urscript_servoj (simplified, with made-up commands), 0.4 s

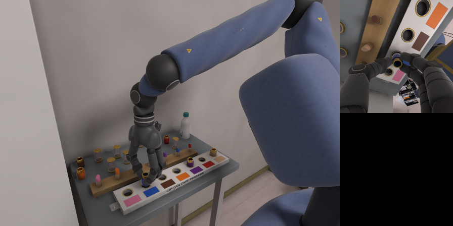R joints 148 11 -109 123 -45 45 -1, 452 125 60, -6 3 -100, -84 -55 3, 16, tips 0 -20 176, 15 18 178, -15 18 178. Torso joints 316. Base. Camera -24 258 469, 85 -39 -37, -41 -91 2
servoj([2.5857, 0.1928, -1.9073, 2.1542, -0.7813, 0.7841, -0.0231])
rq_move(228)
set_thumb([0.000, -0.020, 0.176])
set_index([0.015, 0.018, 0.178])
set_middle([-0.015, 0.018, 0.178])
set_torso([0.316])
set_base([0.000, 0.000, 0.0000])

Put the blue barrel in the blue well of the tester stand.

servoj([2.5711, 0.1891, -1.9102, 2.1635, -0.7796, 0.7631, -0.0185])
rq_move(253)
set_thumb([0.000, -0.013, 0.174])
set_index([0.015, 0.013, 0.176])
set_middle([-0.015, 0.010, 0.176])
set_base([0.000, 0.000, -0.0002])
